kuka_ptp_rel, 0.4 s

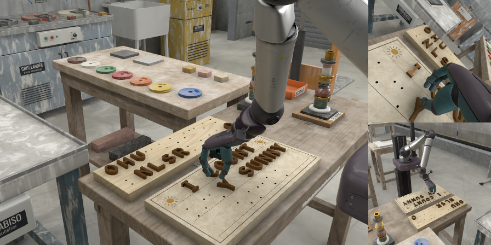R joints -40 56 -36 123 142 40 -131, 483 89 68, 0 0 -100, 95 30 0, 20, tips 15 29 125, 24 64 126, 6 64 126, -9 41 66, -21 39 59. Torso joints 765. Base. Camera -52 713 601, 66 -62 -43, -68 -73 1

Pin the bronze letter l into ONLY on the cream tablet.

PTP_REL {A1 5.74, A2 1.17, A3 1.82, A4 -9.70, A5 -17.75, A6 3.06, A7 1.04}
GRIP(16.2)
SET_thumb({thumb_x 0.0, thumb_y 3.3, thumb_z -0.2})
SET_index({index_x 0.0, index_y -0.4, index_z 0.0})
SET_middle({middle_x 0.0, middle_y 0.8, middle_z -0.8})
SET_ring({ring_x 0.0, ring_y -1.0, ring_z -0.2})
SET_little({little_x 0.6, little_y -0.3, little_z -0.2})
